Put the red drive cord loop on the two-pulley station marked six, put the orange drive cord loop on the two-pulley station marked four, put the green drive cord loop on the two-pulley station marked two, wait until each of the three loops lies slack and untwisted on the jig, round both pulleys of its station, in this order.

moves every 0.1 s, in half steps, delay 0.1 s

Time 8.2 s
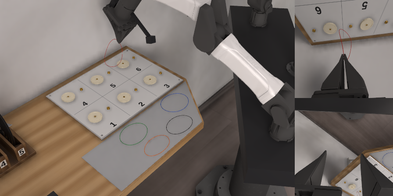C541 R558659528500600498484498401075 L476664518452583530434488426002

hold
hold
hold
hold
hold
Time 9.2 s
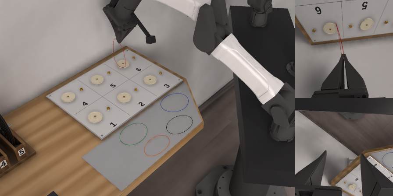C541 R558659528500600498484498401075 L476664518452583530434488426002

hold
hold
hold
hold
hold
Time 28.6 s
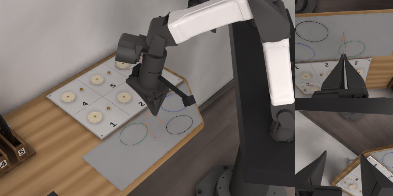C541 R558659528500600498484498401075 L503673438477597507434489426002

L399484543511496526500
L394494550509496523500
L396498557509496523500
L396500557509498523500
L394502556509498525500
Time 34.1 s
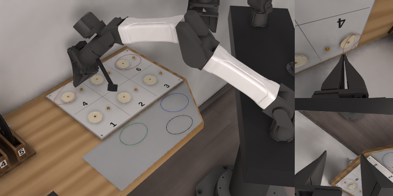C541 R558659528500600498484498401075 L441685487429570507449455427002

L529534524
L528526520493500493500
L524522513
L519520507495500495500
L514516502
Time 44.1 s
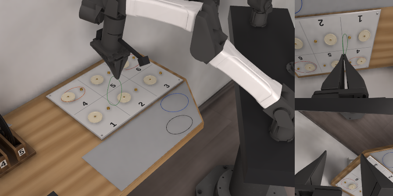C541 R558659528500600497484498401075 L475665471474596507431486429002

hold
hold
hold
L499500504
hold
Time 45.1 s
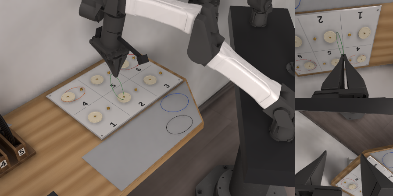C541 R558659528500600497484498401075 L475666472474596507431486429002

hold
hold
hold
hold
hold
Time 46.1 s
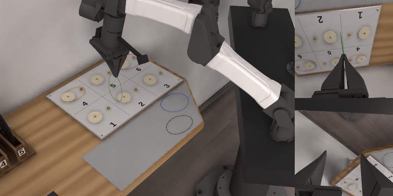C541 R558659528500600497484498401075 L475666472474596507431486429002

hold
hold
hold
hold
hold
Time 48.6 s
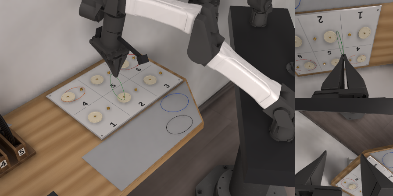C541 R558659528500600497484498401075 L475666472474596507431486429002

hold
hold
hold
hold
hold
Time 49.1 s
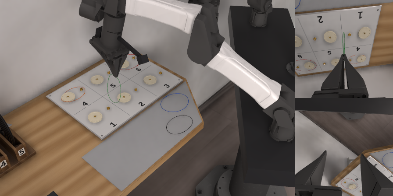C541 R558659528500600497484498401075 L475666472474596507431486429002

hold
hold
hold
hold
hold
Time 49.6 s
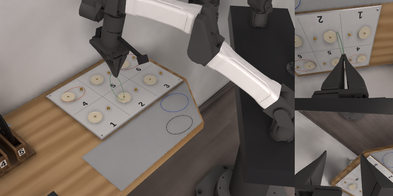C541 R558659528500600497484498401075 L475666472474596507431486429002

hold
hold
hold
hold
hold
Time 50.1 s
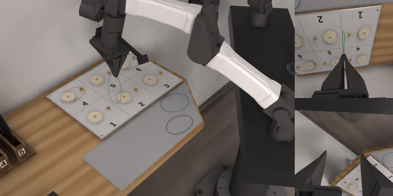C541 R558659528500600497484498401075 L475666472474596507431486429002

hold
hold
hold
hold
hold
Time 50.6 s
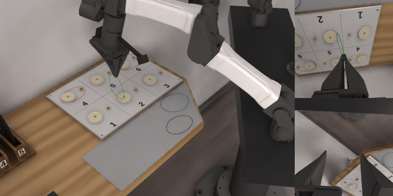C541 R558659528500600497484498401075 L475666472474596507431486429002

hold
hold
hold
hold
hold
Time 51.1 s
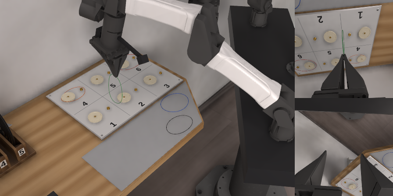C541 R558659528500600497484498401075 L475666472474596507431486429002

hold
hold
hold
hold
hold
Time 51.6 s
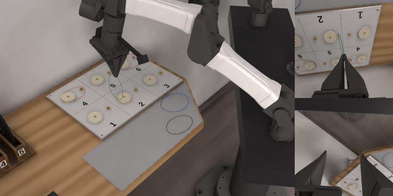C541 R558659528500600497484498401075 L475666472474596507431486429002

hold
hold
hold
hold
hold
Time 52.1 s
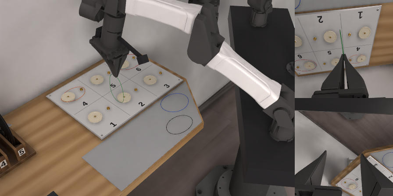C541 R558659528500600497484498401075 L475666472474596507431486429002

hold
hold
hold
hold
hold
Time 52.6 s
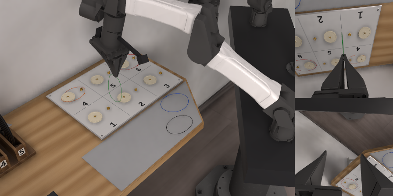C541 R558659528500600497484498401075 L475666472474596507431486429002

hold
hold
hold
hold
hold
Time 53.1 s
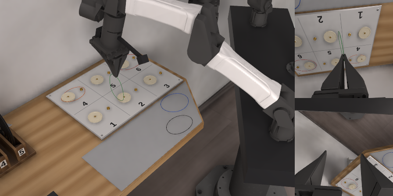C541 R558659528500600497484498401075 L475666472474596507431486429002

hold
hold
hold
hold
hold
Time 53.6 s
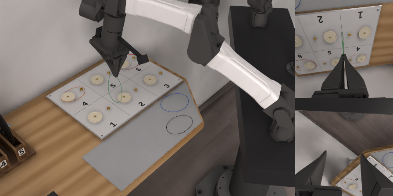C541 R558659528500600497484498401075 L475666472474596507431486429002

hold
hold
hold
hold
hold
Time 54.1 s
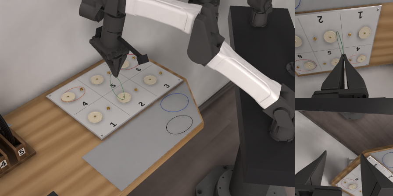C541 R558659528500600497484498401075 L475666472474596507431486429002

hold
hold
hold
L499510504500500500500
L499516506500500502500
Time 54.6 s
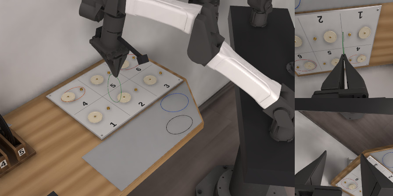C541 R558659528500600497484498401075 L475666472474596507431486429002

L503532508
L505540511500500500500
L511546520499500496500
L524548529497500494500
L537544537495500489500
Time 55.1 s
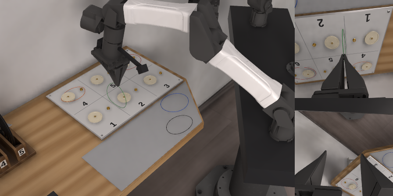C541 R558659528500600497484497401075 L477677475478597505430488430002

L547542539494500485500
L539532542495500489500
L533534541495500489500
L527540538495500489500
L528546532496500487500
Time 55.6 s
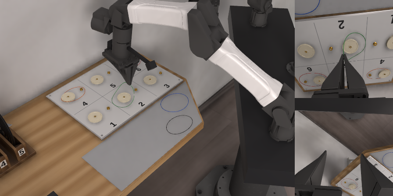C541 R558659528500600497484497401075 L485684485486599503429492430002

L528544530496500487500
L528536530496500487500
L526524530497500492500
L527520528497500492500
L525520524
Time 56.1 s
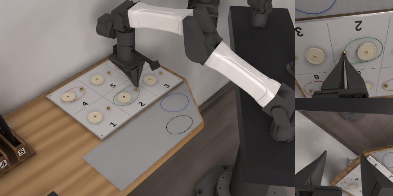C541 R558659528500600497484498401075 L491691491494600500428495431002

L524528517
L519528511
L511518506
hold
hold
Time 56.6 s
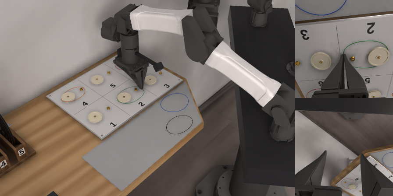C541 R558659528500600497484497401075 L495696493497600498428496431002

L501498506502500500507
hold
L501498508
hold
L499494508
L497488506
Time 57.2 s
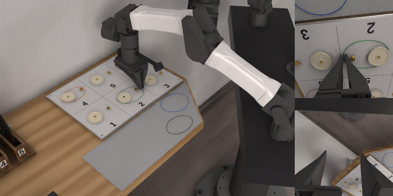C541 R558659528500600497484497401075 L495696493497600498428496431008

L497484504502500500506
L500486502
L500482498
L503470492
L503472490
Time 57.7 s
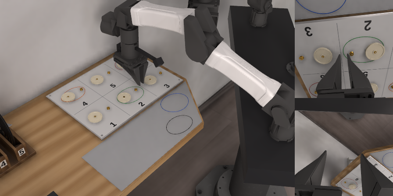C541 R558659528500600497484497401075 L494691493496600499428496431014

L503484490
hold
hold
hold
L499480496504500503540
L503470494505500505540
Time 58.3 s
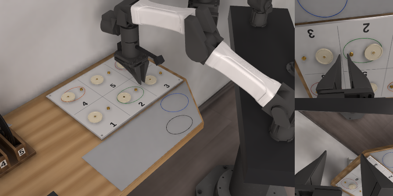C541 R558659528500600497484497401075 L495689492497600498428497431014

L516452486503500504540
L531436476503502504533
L543420467504500503500
L554414461502500500500
L553420467
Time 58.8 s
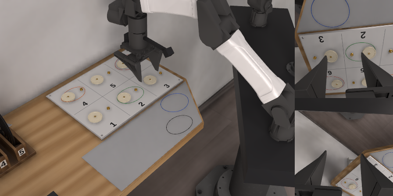C541 R558659528500600497484497401075 L502677487496600499428497431075

L553436469
L540456475
L526470483
L513480492
hold
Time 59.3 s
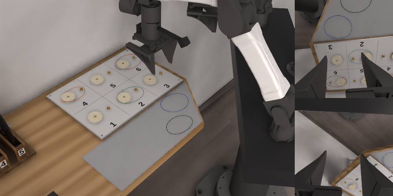C541 R558659528500600497484497401075 L511666481497600499428497431075

hold
hold
L504490499
hold
hold
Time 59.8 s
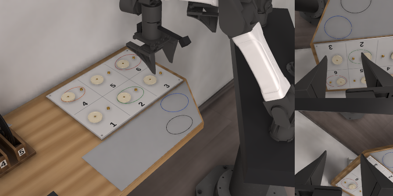C541 R558659528500600497484497401075 L511665481497600499428497431075

hold
hold
hold
hold
hold
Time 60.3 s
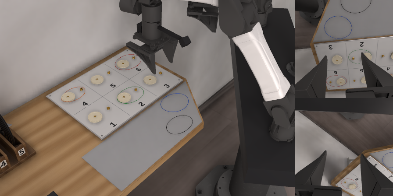C541 R558659528500600497484497401075 L511666481497600499428497431075

hold
hold
hold
hold
hold
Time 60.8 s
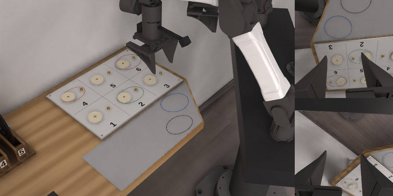C541 R558659528500600497484497401075 L511666481497600499428497431075

hold
hold
hold
hold
hold
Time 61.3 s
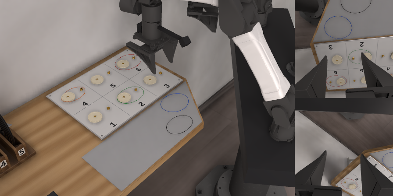C541 R558659528500600497484497401075 L511666481497600499428497431075

hold
hold
hold
hold
hold
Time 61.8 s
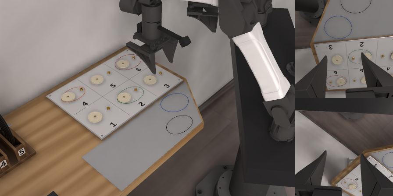C541 R558659528500600497484497401075 L511666481497600499428497431075

done
